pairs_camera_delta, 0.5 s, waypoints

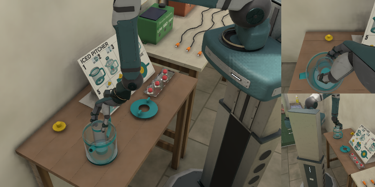R -160 123 1101, -25 96 10, -60 -24 76, 50, tips 14 13 124, 22 77 125, 4 80 125. Base. Camera 974, 0 -76 -65

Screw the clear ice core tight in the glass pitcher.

position x=+0 y=+2 z=-2 rotation rx=+4.7 ry=-2.8 rz=-9.5 grip=+13 thumb thumb_x=+1 thumb_y=-7 thumb_z=+0 index index_x=+0 index_y=+8 index_z=+0 middle middle_x=+0 middle_y=+8 middle_z=+0 | base forward=+0 left=+0 turn_left=+0.0
